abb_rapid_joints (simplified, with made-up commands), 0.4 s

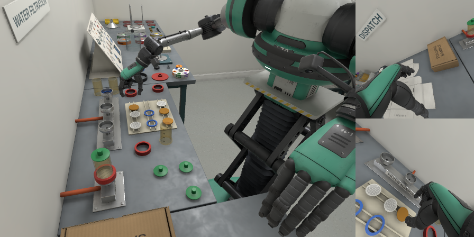R joints -33 57 25 118 40 -55 32, 393 -452 97, 2 -1 -100, 96 -26 3, 36, tips 15 12 124, 15 81 125, 7 44 74, -10 40 66, -21 39 59. L joints 102 82 -93 130 66 -69 52, 440 270 287, 1 0 -100, -100 0 -1, 96, tips 15 12 123, 21 -106 124, 4 -106 125, -13 -107 122, -28 -104 102. Torso joints 326. Camera 714 330 585, -48 -64 -60, -82 57 3
T_ROB_R: MoveAbsJ [-33.4,56.8,24.6,117.5,39.5,-54.8,32.4], v10, fine, tool0;
T_ROB_R: g_MoveTo 35.9;
T_ROB_R: Set_thumb [14.8,11.8,124.5];
T_ROB_R: Set_index [14.8,81.4,125.4];
T_ROB_R: Set_middle [6.7,43.9,73.8];
T_ROB_R: Set_ring [-9.7,40.4,65.7];
T_ROB_R: Set_little [-21.1,39.3,59.2];
T_ROB_L: MoveAbsJ [101.6,82.4,-92.8,130.0,65.8,-69.2,52.1], v10, fine, tool0;
T_ROB_L: g_MoveTo 96.0;
T_ROB_L: Set_thumb [15.1,12.0,123.1];
T_ROB_L: Set_index [21.1,-105.7,124.2];
T_ROB_L: Set_middle [4.0,-106.3,125.3];
T_ROB_L: Set_ring [-12.5,-106.8,121.6];
T_ROB_L: Set_little [-28.1,-104.4,102.2];
Set_torso [326.2];

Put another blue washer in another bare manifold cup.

T_ROB_R: MoveAbsJ [-45.2,54.7,26.4,124.8,44.1,-46.2,18.7], v200, fine, tool0;
T_ROB_R: g_MoveTo 36.2;
T_ROB_R: Set_thumb [14.9,11.5,124.5];
T_ROB_R: Set_index [14.8,81.6,125.4];
T_ROB_R: Set_middle [6.8,43.9,73.9];
T_ROB_R: Set_ring [-9.8,40.5,65.3];
T_ROB_R: Set_little [-20.9,39.3,59.3];
T_ROB_L: MoveAbsJ [101.6,82.3,-92.8,130.0,65.8,-69.3,52.2], v10, fine, tool0;
